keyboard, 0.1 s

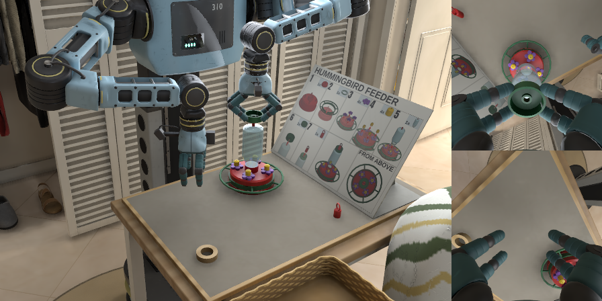R -72 603 1015, 0 100 0, 4 0 100, 62, tips 19 -39 122, 19 39 122, -19 39 122, -19 -39 122. L 80 510 1144, 0 100 0, -100 0 -1, 32, tips 19 24 110, 19 -24 110, -19 -24 110, -19 24 110. Base. Camera 711, 1 46 89, 100 -1 0

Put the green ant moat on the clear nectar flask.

L> f3 x15
